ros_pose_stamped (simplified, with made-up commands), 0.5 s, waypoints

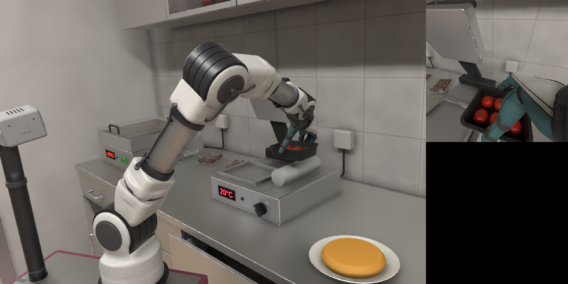R 794 -412 212, 26 44 -86, 89 -46 3, 96, tips 14 -12 123, 21 103 125, 4 99 125, -13 99 122. Camera -382 -629 551, 89 38 -25, 37 -92 -9
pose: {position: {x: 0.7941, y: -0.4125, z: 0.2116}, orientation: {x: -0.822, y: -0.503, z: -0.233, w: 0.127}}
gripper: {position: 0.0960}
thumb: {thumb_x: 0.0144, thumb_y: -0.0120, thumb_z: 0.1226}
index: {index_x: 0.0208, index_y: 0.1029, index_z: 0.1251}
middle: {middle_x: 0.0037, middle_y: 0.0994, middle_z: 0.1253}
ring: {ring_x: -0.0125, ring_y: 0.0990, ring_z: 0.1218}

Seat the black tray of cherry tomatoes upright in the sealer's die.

pose: {position: {x: 0.8168, y: -0.2938, z: 0.2104}, orientation: {x: -0.822, y: -0.503, z: -0.233, w: 0.128}}
gripper: {position: 0.0836}
thumb: {thumb_x: 0.0144, thumb_y: -0.0010, thumb_z: 0.1256}
index: {index_x: 0.0207, index_y: 0.1001, index_z: 0.1258}
middle: {middle_x: 0.0047, middle_y: 0.0974, middle_z: 0.1263}
ring: {ring_x: -0.0123, ring_y: 0.0973, ring_z: 0.1221}
